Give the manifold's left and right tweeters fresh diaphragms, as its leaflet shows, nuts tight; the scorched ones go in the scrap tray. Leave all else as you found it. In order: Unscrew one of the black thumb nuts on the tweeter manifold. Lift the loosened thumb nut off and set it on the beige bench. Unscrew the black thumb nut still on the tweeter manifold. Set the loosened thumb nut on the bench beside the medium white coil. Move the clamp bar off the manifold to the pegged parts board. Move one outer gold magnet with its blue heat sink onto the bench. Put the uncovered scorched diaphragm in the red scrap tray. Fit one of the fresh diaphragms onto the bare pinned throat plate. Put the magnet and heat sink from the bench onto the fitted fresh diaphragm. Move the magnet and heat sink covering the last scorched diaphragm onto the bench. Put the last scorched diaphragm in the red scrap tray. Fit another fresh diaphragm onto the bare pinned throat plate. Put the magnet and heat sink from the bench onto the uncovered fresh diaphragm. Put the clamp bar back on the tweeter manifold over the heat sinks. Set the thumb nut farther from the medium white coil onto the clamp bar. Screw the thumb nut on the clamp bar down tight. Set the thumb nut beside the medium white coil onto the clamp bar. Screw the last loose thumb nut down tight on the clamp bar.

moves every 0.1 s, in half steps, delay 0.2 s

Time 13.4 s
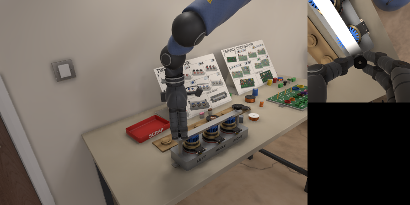C523 R511591399501600500512500401016t500480675i515519676m485518676e612452411

R500494493500396500500e490472448
R500494493498394501500
R503494493498392501500e491476447
R503494493500390500500
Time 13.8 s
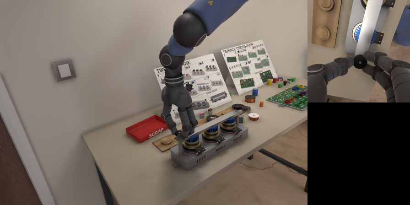C523 R511591398501600500580500440016t500480675i515519677m485518676e610445400

R503494493501390502500
R503494493498390501500e489484447
R502494496498394501500
R502494496500400500500e490494465
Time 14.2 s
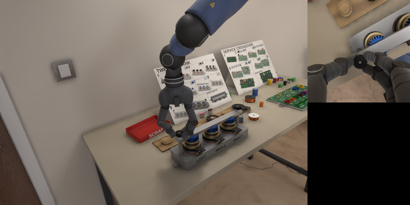C523 R511591398500600501600500508016t500480675i515519677m485518676e609441390

R503494498500404500500e495500489
R503494498498404501500e498502501
R503494498498404501500e499502506
R502494499500406500500e497504507
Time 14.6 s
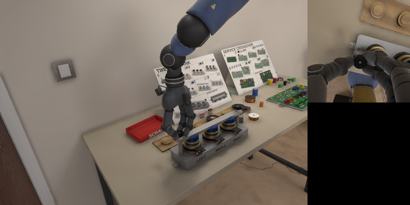C523 R511591397500600501559499580016t500480675i515519677m485518676e607439382

R502494499500406500500e497504507
R502494499498404501500e499504506
R502494499498406501500e497504507
R499494498500438500500
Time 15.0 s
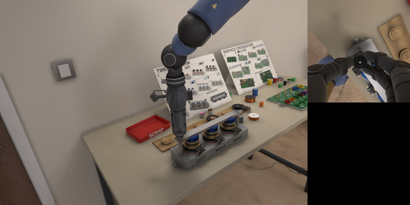C523 R512591397500600501500499600016t500480675i515519677m485518676e608439382

R499496498500476500500
Re497506510
hold
hold
